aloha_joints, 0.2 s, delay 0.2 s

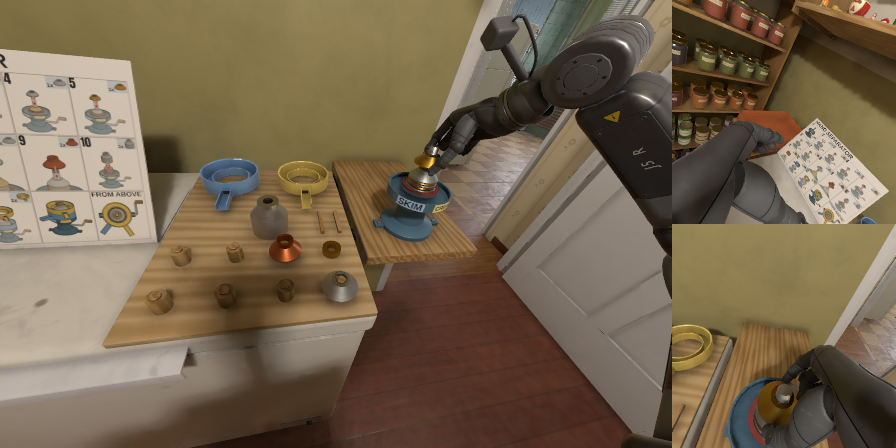R joints 128 71 -73 102 -97 86 -116, 555 -359 162, 19 35 -92, 90 -44 2, 36, tips 16 11 125, 15 80 125, 6 45 67, -10 42 58, -22 41 53. L joints 68 129 30 109 114 -94 112, 257 344 423, 82 -35 -46, -40 -92 -1, 96, tips 15 12 123, 21 -106 124, 4 -106 125, -13 -107 122, -28 -104 102. Torso joints 107. Base. Head -20 24. Camera 229 -32 329, 70 -31 -64, -33 -94 10
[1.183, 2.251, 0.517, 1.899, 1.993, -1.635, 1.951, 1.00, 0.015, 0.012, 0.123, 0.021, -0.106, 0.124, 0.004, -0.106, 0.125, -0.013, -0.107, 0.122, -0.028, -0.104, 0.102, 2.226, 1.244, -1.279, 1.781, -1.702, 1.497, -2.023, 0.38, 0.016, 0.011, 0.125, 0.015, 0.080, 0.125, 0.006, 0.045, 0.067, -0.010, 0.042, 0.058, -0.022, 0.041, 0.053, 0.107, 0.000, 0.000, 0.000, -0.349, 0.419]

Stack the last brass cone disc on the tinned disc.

[1.183, 2.251, 0.517, 1.900, 1.993, -1.635, 1.951, 1.00, 0.015, 0.012, 0.123, 0.021, -0.106, 0.124, 0.004, -0.106, 0.125, -0.013, -0.107, 0.122, -0.028, -0.104, 0.102, 2.177, 1.281, -1.290, 1.831, -1.720, 1.445, -2.004, 0.22, 0.016, 0.018, 0.124, 0.015, 0.074, 0.125, 0.006, 0.045, 0.067, -0.010, 0.042, 0.058, -0.022, 0.041, 0.053, 0.107, 0.000, 0.000, 0.000, -0.349, 0.419]
